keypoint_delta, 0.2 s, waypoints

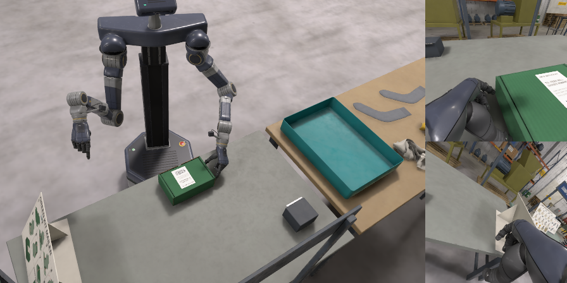R -442 1293 955, 4 98 -20, 22 -21 -95, 42, tips 15 8 124, 15 86 126, 7 44 74, -10 40 66, -21 39 60. L 130 1486 1015, -52 79 -33, -53 0 85, 61, tips 15 5 124, 15 -99 125, 6 -44 75, -10 -40 66, -22 -39 59. Base. Camera 1528, 7 77 63, 100 -9 0

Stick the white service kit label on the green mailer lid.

R500500500501500495499502504t500499500i500500500m500500499r500500500l500500500 L499499500503501497498501504t500500500m500500500r500500500l500500500 B500500500
